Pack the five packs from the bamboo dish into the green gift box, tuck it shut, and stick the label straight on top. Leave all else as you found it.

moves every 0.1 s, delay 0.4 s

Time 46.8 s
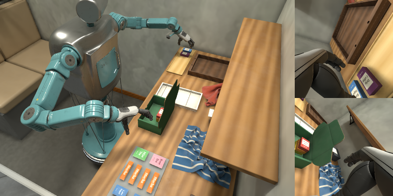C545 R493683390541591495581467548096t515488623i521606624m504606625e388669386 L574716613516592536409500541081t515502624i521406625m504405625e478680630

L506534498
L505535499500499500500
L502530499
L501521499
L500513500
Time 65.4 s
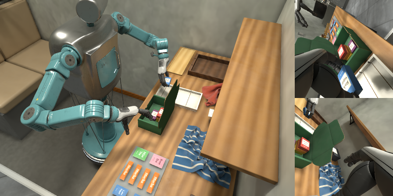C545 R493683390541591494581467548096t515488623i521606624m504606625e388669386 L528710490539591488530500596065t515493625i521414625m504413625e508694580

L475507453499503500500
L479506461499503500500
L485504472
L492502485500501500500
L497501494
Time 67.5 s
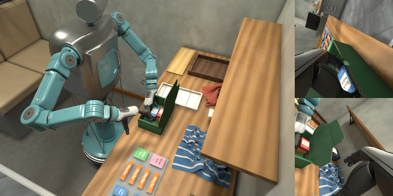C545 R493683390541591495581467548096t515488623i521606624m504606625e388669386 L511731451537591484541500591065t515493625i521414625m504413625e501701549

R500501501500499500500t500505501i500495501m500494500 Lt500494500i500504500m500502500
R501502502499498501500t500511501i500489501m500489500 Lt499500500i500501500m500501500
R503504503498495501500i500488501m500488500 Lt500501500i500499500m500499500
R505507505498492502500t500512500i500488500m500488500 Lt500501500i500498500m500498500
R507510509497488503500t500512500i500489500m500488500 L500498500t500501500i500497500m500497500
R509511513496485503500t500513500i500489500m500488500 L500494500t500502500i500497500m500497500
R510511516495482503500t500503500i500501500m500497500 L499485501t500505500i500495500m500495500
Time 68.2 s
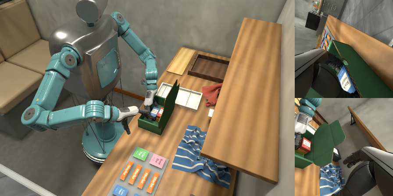C545 R493683391540591495579468552084t515497624i521595626m504597625e389670386 L511731451537591484541500591067t515495625i521413625m504413625e501701549

R511510519494480503500t500512500i500494500m500497500 L498473504t500504500e505495498
R512508521494478502500t500501500i500498500m500498500 L499462511500503500500t500502500
R511506523494477502500t500504500m500495500 L500456521500508501500
R511503523494478501500t500503500i500497500m500498500 L503455531501514501500
R510501523495478501500t501520497i500488499m500494499 L507459538502519501500
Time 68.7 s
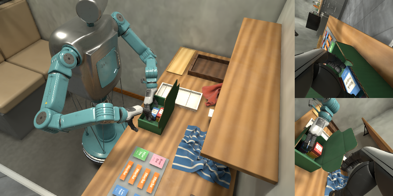C545 R498689398536593498563477574061t515510624i521586626m504585625e402675387 L511725451537591484541500591077t515499625i521407625m504407625e502699549

R509499523495478501500t500501500i500498500m500498500 L516464541502521502500
R509498523494478500500 L526469541502520502500
R508496522494478499500 L534474538502518502500
R507495522495477499500i500502500 L540478536501516502500
R506494520495478500500 L544481534501514501500
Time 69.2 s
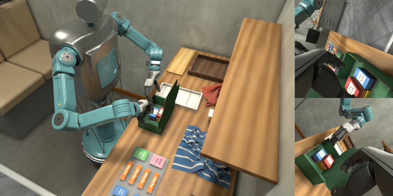C545 R503690410534594503528486595037t516524623i521575625m504579625e419676390 L513703467531592476562499578078t515500625i521407625m504406625e512690558

R505494519495480500500 L545482534501514501500
R504494516496483499500 L543483532502513501500
R503495512497486499500 L538484528502512501500
R502496509498490500500 L530487522501509500500
R502497506498494500500e506492501 L521491515501506500500
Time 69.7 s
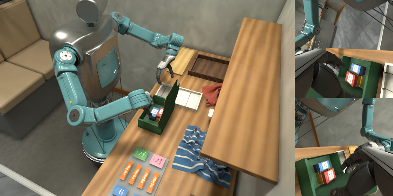C545 R506688420534594507492495600050t515515624i521579626m504579625e431674393 L531693484522593471581500559078t515500625i521407625m504406625e518681566

R501498503499496500500e502493499 L512496509
Re501496499
hold
hold
B498496500
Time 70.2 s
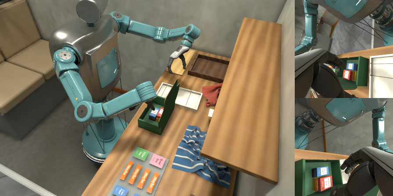C545 R507686426533594509472500596050t515515624i521580626m504579625e439670396 L546686497515594469590501544078t515500625i521407625m504406625e522670567

B492485499
B484473498
B480467497
L497498498 B481469497
B488480498
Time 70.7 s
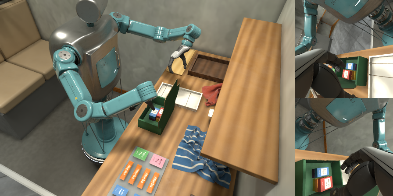C545 R505686424532594510472500596050t515515624i521580626m504579625e437670395 L545687496515594469590500545078t515500625i521407625m504406625e520670565

hold
hold
hold
hold
hold
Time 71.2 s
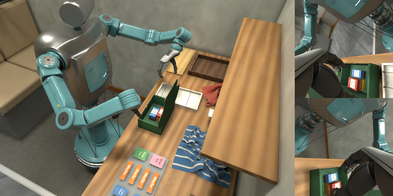C545 R491686414533594510473500596050t515515624i521579626m504579625e424670386 L531686485515594470590499544078t515500625i521407625m504406625e508670556

R500500500
hold
hold
hold
R505501498 L503501498t500496500i500505500m500505500
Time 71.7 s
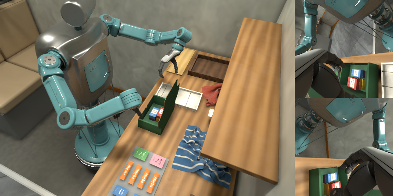C545 R492686415533594510473500596050t515515624i521579626m504579625e424670386 L533686486515594469590500544078t515500625i521407625m504406625e509670556

R512502496 L506502495t500490500i500511500m500511500
R523503493 L512503491t500489500i500512500m500512500
R532504491 L517504486t500493500i499500500m500506500
R536504489 L520504485t500497500i500502500m500501500
R535504489 L519505485t499500500i500503500m500502500
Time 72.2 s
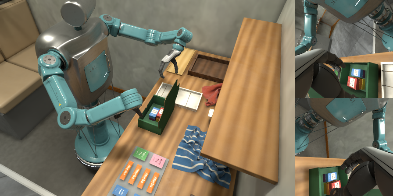C545 R494686414533594510473500596050t515515624i521580626m504579625e426669387 L534686485515594469590500544070t515496625i521411625m504411625e509669555

R527503491 L514503489t500497500i500505500m500503500
R517502495 L509502493t500501500i500501500m500501500
R508501497 Lt500495500i500502500m500502500
R503500499 L501500499t500499500
Lt500498500
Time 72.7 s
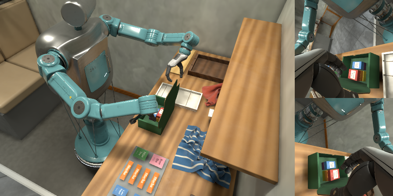C545 R511688409532594510472499596050t515515624i521580626m504579625e440660397 L543689478514594469590500544055t515489625i521419625m504419625e509662544

Lt500494499i500505499m500503499
Lt500499500i500501500m500501500
R502502502 L500502498i500499500
R504505505 L499505493m500499500
R509510511500502500500 L498510485500499500500m500499500
R514516517 L496515478500498500500
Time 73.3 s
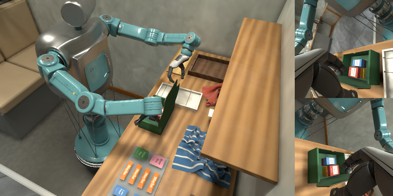C545 R513689409533594510473500596050t515515624i521580626m504579625e442659399 L544689477515594469590500544046t515484624i521423625m504422625e509661542

R514517518500506500500 L496517478500494500500
R511513514500512500500 L496513483500489500500
R505507508500517499500 L496507490500484500500
R499503505500518499500 L495503497499481500500
R496501504500519500500 L495501501499480500500
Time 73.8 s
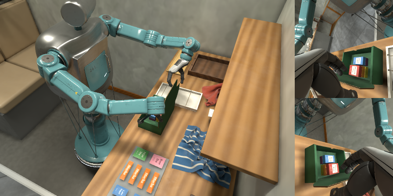C545 R517694414533594509475500597050t515515624i521580626m504579625e444660401 L543693470515594470589500546050t515485625i521421625m504421625e508662538

R495500504500520500500e479513485 L495500502500480500500
R495500504500520500500 L494500501500481500500
R495500505501519500500 L493501500500481500500
R497500505501517500500 L494501499500483500500
R499500505500513500500 L495500498500487500500t503500500m499501500
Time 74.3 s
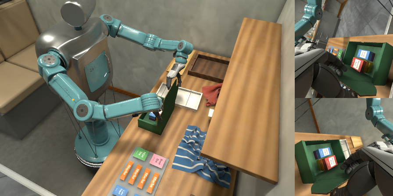C545 R518696418534594496510501600050t514514624i521580626m504579625e436671396 L541696467525594477568500573050t514485625i521421625m504420625e507673546

R499500504500507500500t503500500m499500500 L497500498499492500500e500502506
R500500502
Rt504501500 Lt504499500
Lm499499501
R500500500500501499500t504501500m499502500
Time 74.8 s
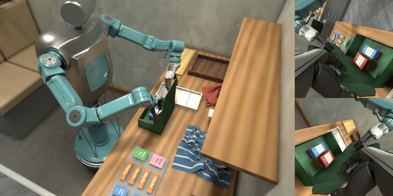C545 R516696420532594488534500594050t513514624i521580626m505578625e430674392 L538696467530594484548500588050t513487624i521421625m505422625e506677552

Rt504501500 Lt504499500
hold
Rt504501500m499502501 Lm499498500
Lt504499499
Rt502501500i500497500m499499501 Lt502499500i500503500m499502500
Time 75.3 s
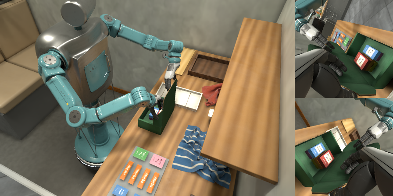C545 R516696420533594488535500594050t514514624i521580626m504578625e430675392 L538696467530594483547500588050t514486624i521421625m504422625e506677552

R500500501500502501500t501500500i500495500m500495500 L500500500501498500500t501500500i500505500m500505500
R500500501500504501500i500495500 L499500500501496501500
R500500502500506501500t501500500i500495500m500495500 L498500500501494501500i500505500m500505500
R499500502501508502500i500494500m499495500 L498500499500492502500t501499500i500505500m500505500
R499500503501509502500i500494500m499495500 L498500498501491502500i500505500m499505500
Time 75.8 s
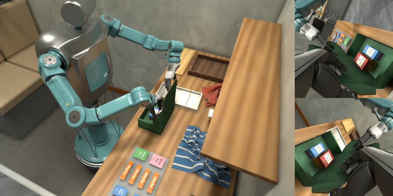C545 R516696420532594488535500594049t514514624i521577626m504578626e430674392 L538696467530594484547500588049t515486624i521423625m504422625e506677552

R500500503501509502500i500494500m499494500 L498500498501491502500i500505500m499506500
R501500503501509501500i500494499m500494499 L497500497501491501500i500505500m499506500
R501500503501509501500i500494499m500494499 L498500497500491501500i500505500m500506499
R501500503501509502500i500495500m500494499 L498500497500491502500i500505500m500506499
R501500503501507502500m500495500 L498500498501493502500i500505500m500506499
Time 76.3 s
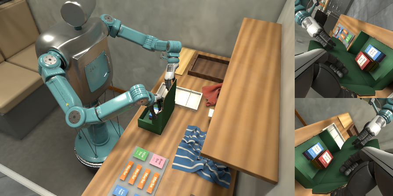C545 R516696421528595486547500588043t513513624i521569626m504572626e430675392 L537696466529595489535500594043t513487624i521430625m504428626e505677552

R500500504501504502500i500497500m500495500 L497500498501496502500i500505500
R500500504i500495500m500495500 L497500497501498502500i500505500m500505500
R500500504501501501500i500495500m499495500 L497500497i500505500m500504500
R500500504501500502500i500496500m499495500 L497500497500500502500i500505500m500504500
R501500504i500495500m500495500 L497500497500500502500i500505500m500504500
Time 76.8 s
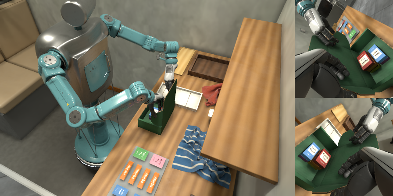C545 R516696423523596484557500582036t513512624i521562625m505565625e430675393 L536697465527596493523500597036t513487624i521438625m504436625e505678551

R501500504501499501500i500495500m500495500 L497500497501501502500i500505500m500504500
R501500504502499501500i500495500m500495500 L498500496501502502500i500506500m500504500
R502500504502498502500t501504500i500495500m500495500 L498500496500502502500m500505500
R502500504501498502500m500495500 L498500496500502502500m500504500
R502500504501497501500t501509500i500498499m500499499 L498500497500502502500m500505500
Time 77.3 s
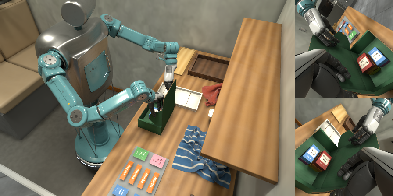C545 R516697424520597486557500582031t514510624i521555626m504558625e431675394 L534697464524597494523500597031t514489624i521445626m505442625e505677549

R502500502501498501500t501515499i499495497m500499498 L499500497500502501500t501491500i500503499m499500500
Rt501521498i499492496m500498498 L500500498500502501500t501485499i499506498m500501499
R501500501t501520497 Lt502480498i499510496m500502498
R501500501500499500500t501517497i500493498m500495499 Lt502481497i499509496
Rt501513497i500494498m500494499 Lt502483497i499508496m500506498
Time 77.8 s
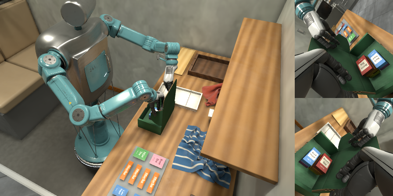C545 R517697426518598488554500584025t515511624i521550625m504553625e433674395 L533697463521598494526500596026t514490624i521449626m504448625e505677547

Rt501510498 Lt501487498i500505498m500505499
Rt501511498i499495498m501495500
Rt501512498m501496500 Lt500489498m500503500
R500500501t501513497m500496500 Lt500487497m500505500
Rt501513497i499494497 Lt501486497i498504498
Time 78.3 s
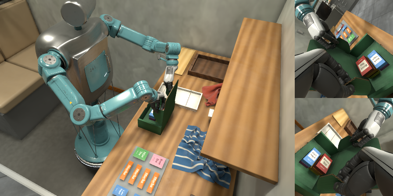C545 R517697426518598489554500584001t515528623i521542622m504546623e434674395 L534697463520598494528500596002t516473623i520459622m504452623e505676547

Rt501514497
R500501501500500499500 L498501499500500499500
R498501502499500497500 L496502500499500498500i498505497
R494503504497500494500t501514496 L493503502497500494500
R490505506495500490500 L489505504495501490500
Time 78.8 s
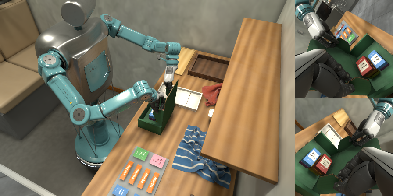C545 R517697426518598489554500584000t515529624i521542623m504543623e434674395 L533696463520598494527500596000t516472624i522459622m504457623e505676547

R486507508494500486500 L485507505494501486500
R484509508493499484500 L483510506492500484500
R483512509492499482500 L482512507491500483500
R483514509491500482500 L482514507491501482500
R484515508491500482500 L483515507492501482500
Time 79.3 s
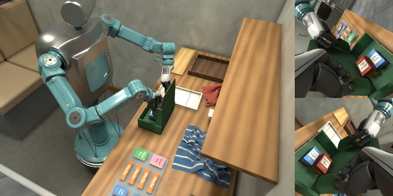C545 R513698428531594482554498584000t516529624i521542623m504543624e426679392 L530698464534593489528502596000t516472624i523459622m504458623e504681553

R485516508492499482500 L484516506492500482500
R486518507492499482500 L485518506491500482500t502486496i497506497
R487519507492499482500 L486519505491501482500
R488520506491500482500 L487520505492501482500
R489523506491500481500 L488523505492501482500
